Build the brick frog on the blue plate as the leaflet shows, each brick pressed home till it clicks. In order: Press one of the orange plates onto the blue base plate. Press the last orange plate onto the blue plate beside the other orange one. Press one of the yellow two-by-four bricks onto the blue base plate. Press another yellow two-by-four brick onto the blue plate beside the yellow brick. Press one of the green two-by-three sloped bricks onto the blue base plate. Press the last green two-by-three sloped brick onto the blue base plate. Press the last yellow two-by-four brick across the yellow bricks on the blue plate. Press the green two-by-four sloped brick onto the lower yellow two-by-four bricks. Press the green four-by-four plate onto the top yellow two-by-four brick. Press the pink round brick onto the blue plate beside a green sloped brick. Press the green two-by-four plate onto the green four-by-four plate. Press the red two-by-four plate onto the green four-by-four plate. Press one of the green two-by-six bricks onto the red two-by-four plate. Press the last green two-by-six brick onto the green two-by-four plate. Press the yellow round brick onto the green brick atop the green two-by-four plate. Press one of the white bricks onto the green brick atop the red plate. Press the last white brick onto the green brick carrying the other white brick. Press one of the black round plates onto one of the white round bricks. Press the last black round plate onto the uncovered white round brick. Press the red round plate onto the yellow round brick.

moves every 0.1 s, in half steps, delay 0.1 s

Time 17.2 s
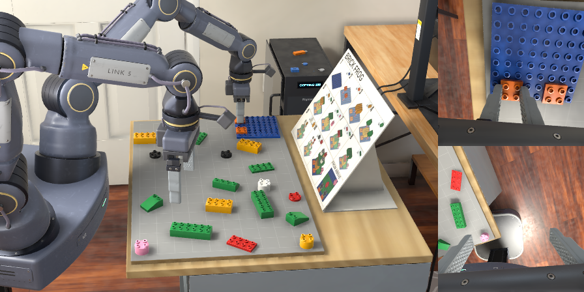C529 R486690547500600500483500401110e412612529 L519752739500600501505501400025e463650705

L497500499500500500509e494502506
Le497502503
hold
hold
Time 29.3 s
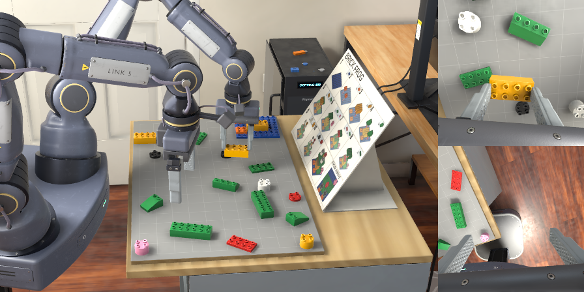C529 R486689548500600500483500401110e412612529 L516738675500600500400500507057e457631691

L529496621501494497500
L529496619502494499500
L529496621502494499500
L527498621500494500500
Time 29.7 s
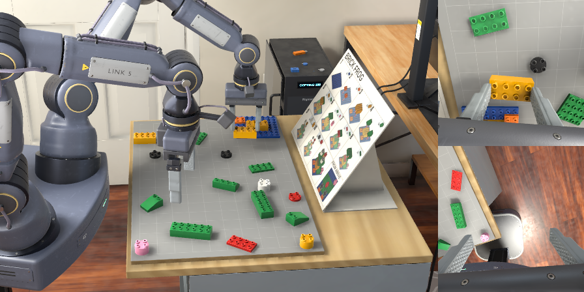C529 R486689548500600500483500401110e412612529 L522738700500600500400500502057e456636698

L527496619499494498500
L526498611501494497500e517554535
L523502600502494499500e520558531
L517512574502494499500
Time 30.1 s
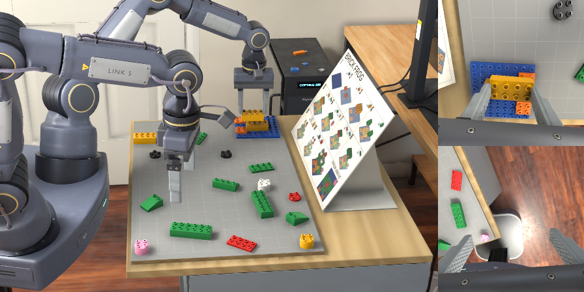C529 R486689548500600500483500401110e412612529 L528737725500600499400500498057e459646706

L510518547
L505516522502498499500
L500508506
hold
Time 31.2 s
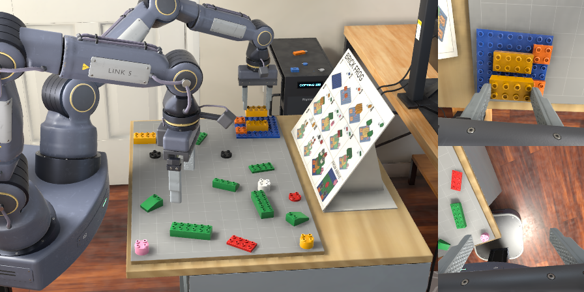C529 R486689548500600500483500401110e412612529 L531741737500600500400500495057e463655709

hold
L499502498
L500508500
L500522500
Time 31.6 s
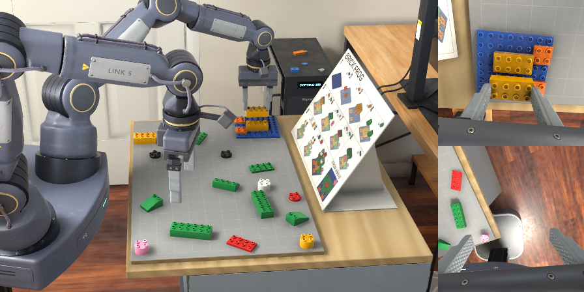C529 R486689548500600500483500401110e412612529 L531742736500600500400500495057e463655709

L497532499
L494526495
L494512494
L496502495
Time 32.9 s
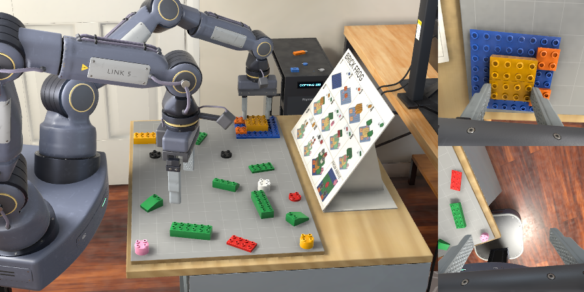C529 R486690547500600500483500401110e412612529 L531749736500600500400500495057e465659710

L497498499
hold
hold
L497492499
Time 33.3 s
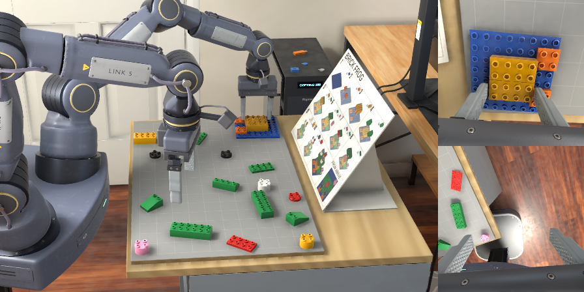C529 R486690548500600500483500401110e412612529 L531749736500600500400500495066e464658710

L493476492
L485462478499500498460
L466464446499496498460
L449476415500490500461
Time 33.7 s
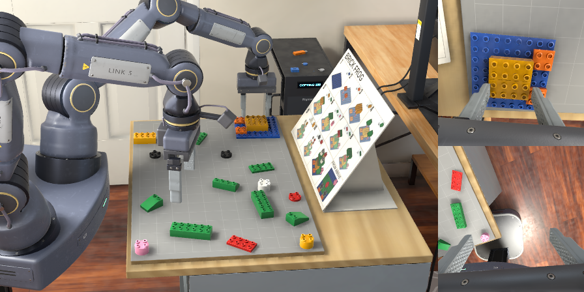C529 R486689548500600500483500401110e412612529 L530745734500600500400500495052e462654709

L436488396500486500500
L430494390500482500500
L430498390498480501500
L429498386498478501500
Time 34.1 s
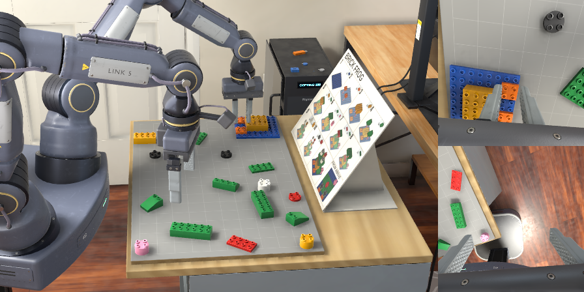C529 R486689548500600500483500401110e412612529 L518742715501600501401501486024e454639703

L430498388499480503500
L429498386501480502500
L430498388500480500500
L429498386498480501500
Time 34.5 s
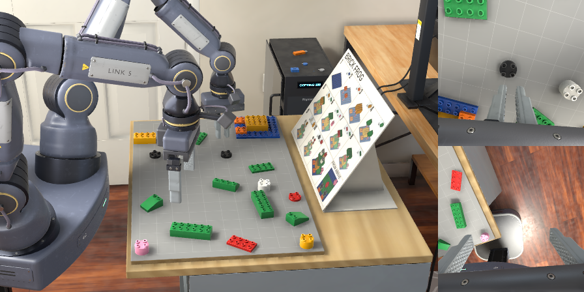C529 R486689548500600500483500401110e412612529 L504742692500600501404501471013e449628694

L430498390498480501500
L429500386498478501500
L429500386500478500500
L430498388501480502500e504488467
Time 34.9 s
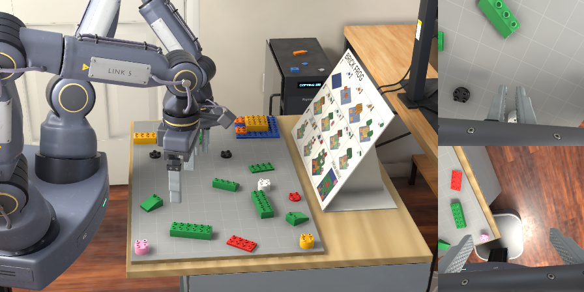C529 R486689548500600500483500401110e412612529 L490742668501600500410501457013e445621686

L430498388501480502500
L431500392498480501500
L434502395498478501500
L439504404498478501500
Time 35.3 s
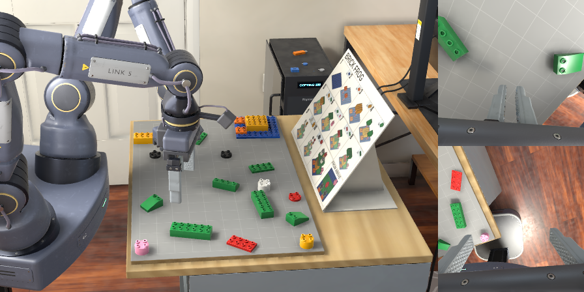C529 R486690547500600500483500401110e412612529 L475742645500600501417501445013e447619678

L454514426498482501500
L471522453498488501500
L487520477500492500500
L496512493
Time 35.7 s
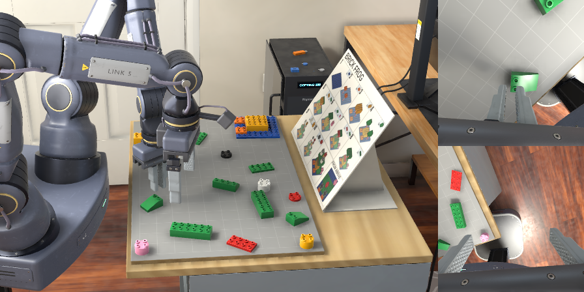C529 R486690547500600500483500401110e412612529 L466745630500600500424501435013e453619667

hold
L498500501498500501500
hold
hold
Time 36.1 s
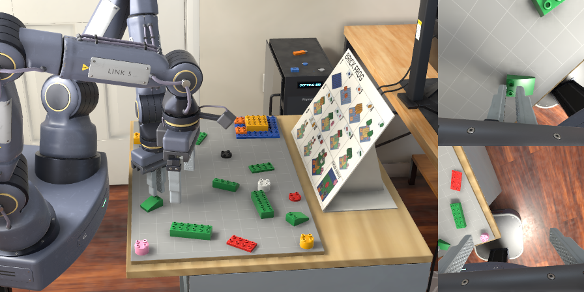C529 R486690547500600500483500401110e412612529 L465747629500600500425500434013e455619665

hold
hold
L499500503
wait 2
L498500501
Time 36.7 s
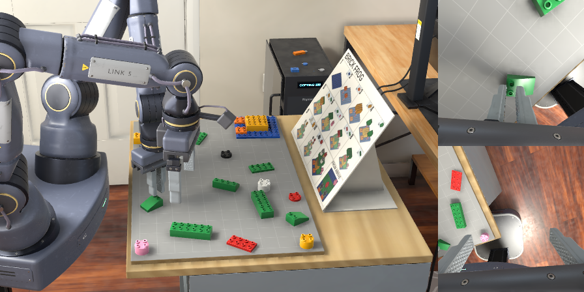C529 R486690547500600500483500401110e412612529 L465747629500600500425500434013e454619665

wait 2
L496508501
L495518504
L497520503500498500500
L496514501500498500487
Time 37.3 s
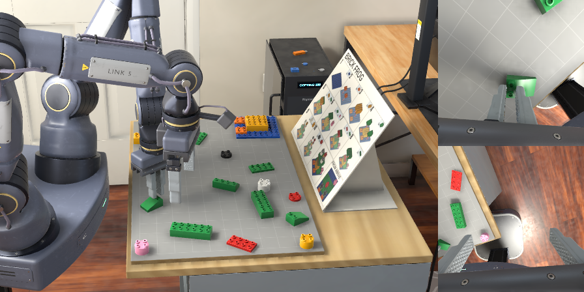C529 R486690547500600500483500401110e412612529 L465749629500600500425500434013e456620664

L498506501
L498502501
hold
L500498500
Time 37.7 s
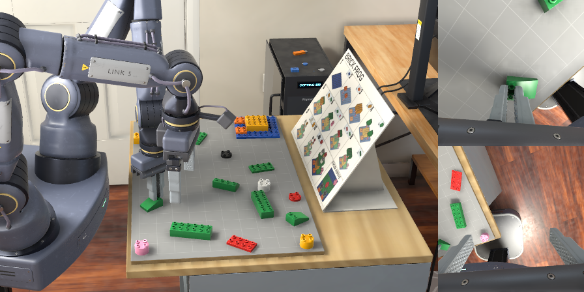C529 R486689547500600500483500401110e412612529 L465750629500600500426500433009e458621662

L500478500
L504456505
L519444528500506500500
L543446556500510500500
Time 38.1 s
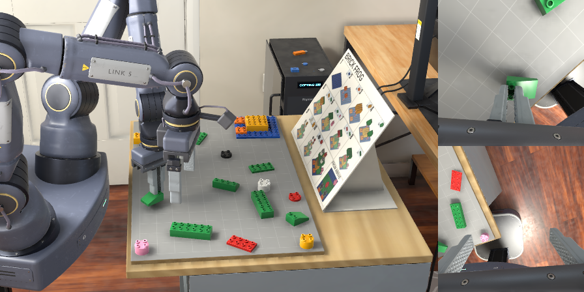C529 R486690547500600500483500401110e412612529 L466745630500600500425500434009e454619666

L562466579500516500500
L573484593500518500500
L576496598502520499500
L579498599502522499500
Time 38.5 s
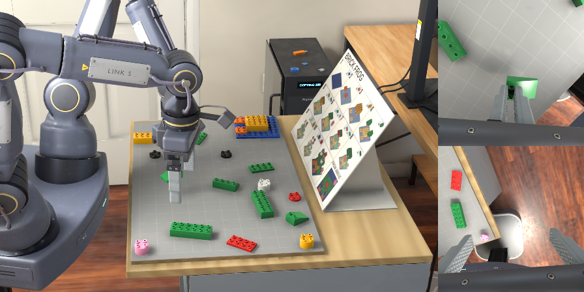C529 R486690547500600500483500401110e412612529 L479739647500600499418499442009e444618678

L576498598502522499500
L579496599502520499500
L579496599501520497500
L579496599499522498500
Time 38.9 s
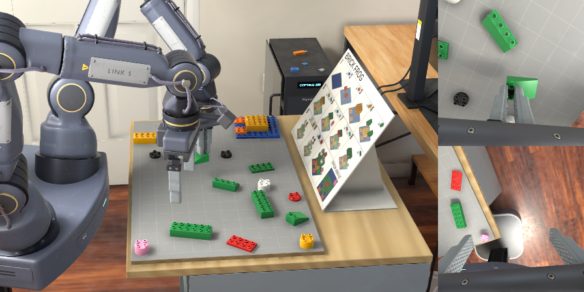C529 R486690547500600500483500401110e412612529 L496738667500600500411500455009e446621685

L576498598500522500500
L576498598502520499500
L578496597502520499500
L578496597501522497500
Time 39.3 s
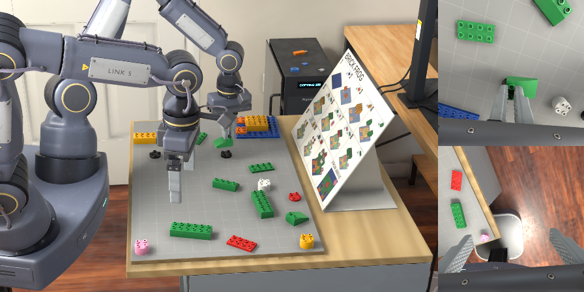C529 R486690548500600500483500401110e412612529 L512738688500600500405499469009e451628692

L578496597501522497500
L576496596501520497500
L572498591500520500500
L565502580500520500500
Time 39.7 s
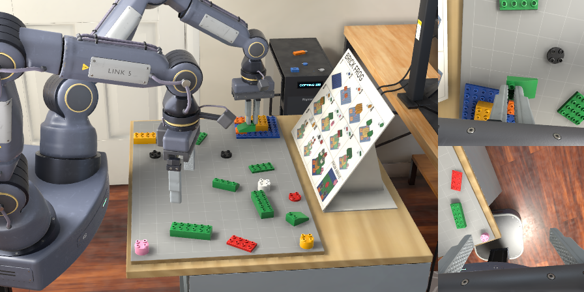C529 R486690548500600500483500401110e412612529 L528737708500600500401500483009e459639699

L551512562502516499500
L531518540501512497500
L514516517
L503508503
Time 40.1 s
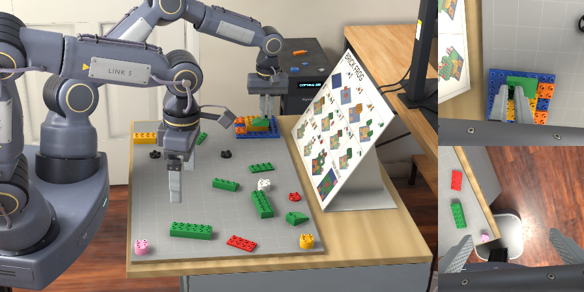C529 R486690548500600500483500401110e412612529 L538741720500600499400500494009e467651702

L499502498502500499500
hold
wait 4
L497496497
hold
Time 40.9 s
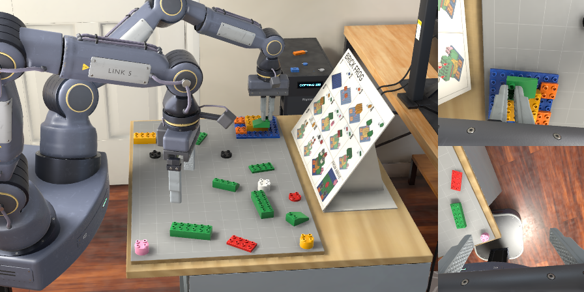C529 R486689548500600500483500401110e412612529 L538742720500600500400500494009e468652703

hold
L499496498
hold
L497502499
L497520499500502500500e503516510
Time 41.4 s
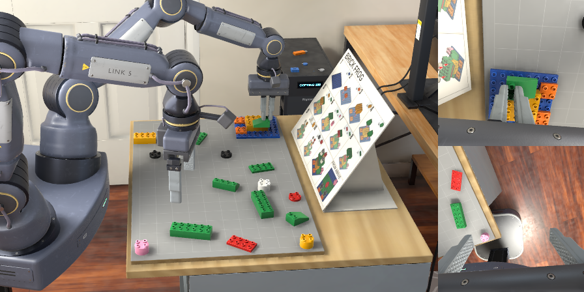C529 R486689548500600500483500401110e412612529 L538741720500600500400500494009e468652702

L498538501
L499534503
L499516503
L499502503
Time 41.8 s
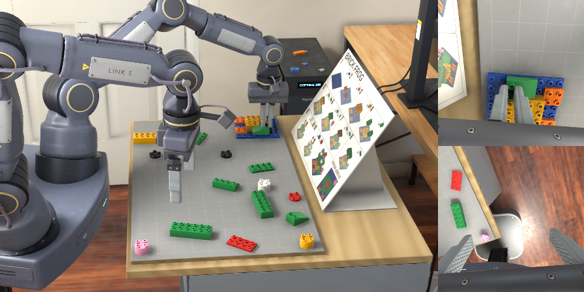C529 R486690548500600500483500401110e412612529 L538748720500600500400500495009e468656704

L498502501
L497508499
L497514499
hold
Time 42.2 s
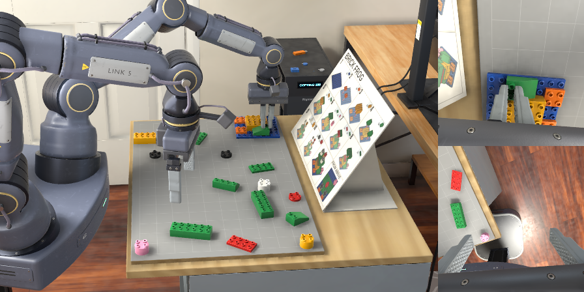C529 R486689548500600500483500401110e412612529 L538748721500600500400500495009e469656704

L497514499
hold
L497512497
L497510497499502498527
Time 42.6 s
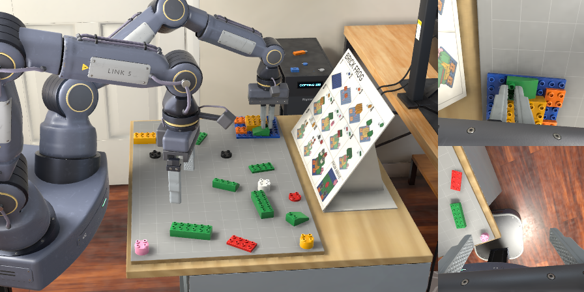C529 R486690547500600500483500401110e412612529 L538748721500600500400500495009e469657704

L497504497
L497498497500500500531
L497496497500500500500
hold
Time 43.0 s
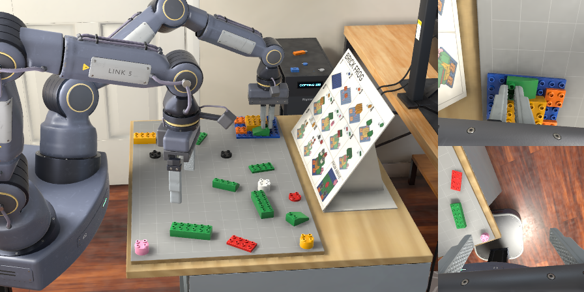C529 R486690548500600500483500401110e412612529 L538748720500600500400500495017e469656704

hold
hold
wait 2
L498506501
L498514501
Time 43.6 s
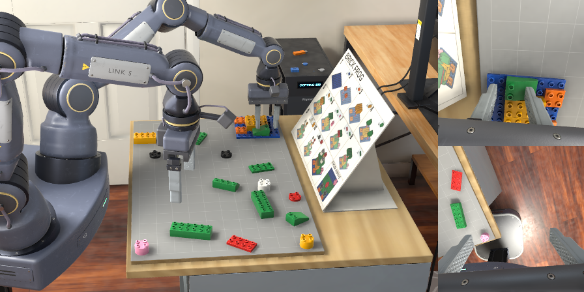C529 R486689548500600500483500401110e412612529 L538748720500600500400500495040e469656704

L497520499
L497522499
hold
L499518498
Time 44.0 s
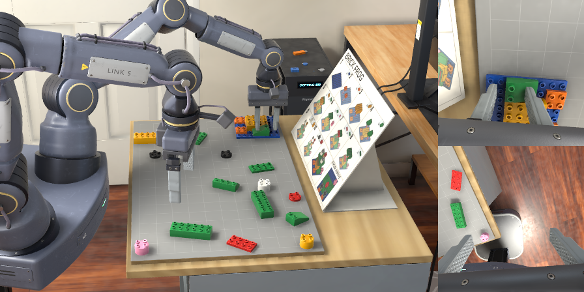C529 R486689547500600500483500401110e412612529 L538750720500600500400500495040e469657704

hold
hold
L497504499
L499488496
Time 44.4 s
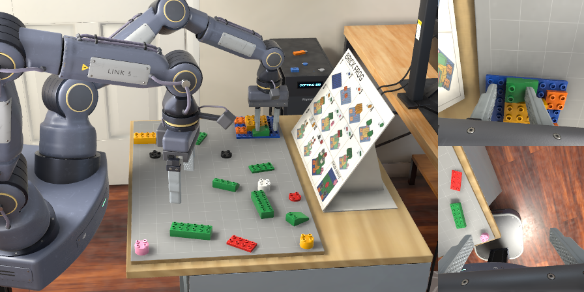C529 R486690547500600500483500401110e412612529 L538750720499600500400499495040e470658704

L499470490
L501454475499500498473
L504460440499496498500
L508474403500490500500
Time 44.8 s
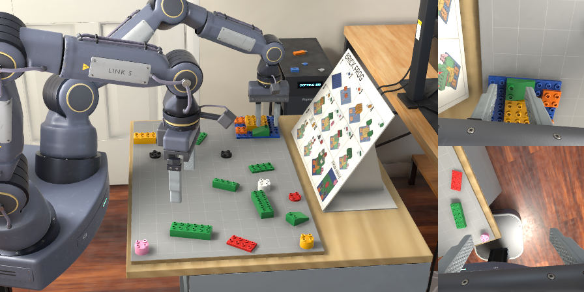C529 R486689548500600500483500401110e412612529 L538745717500600500400500495040e468654703

L509488380500484500500
L509494374500482500500
L510498371500482500500
L510498371500482500500
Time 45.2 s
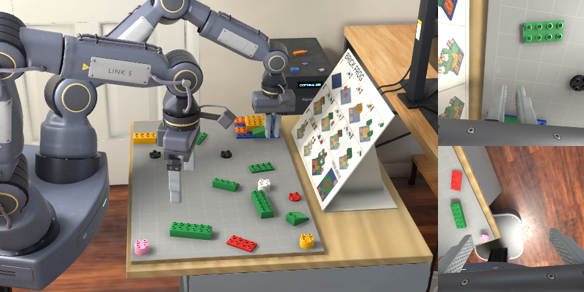C529 R486689548500600500483500401110e412612529 L541743692500600500401500484013e470647695

L510498371500480500500
L510498371500480500500
L510498371500480500500
L510498369500482500500
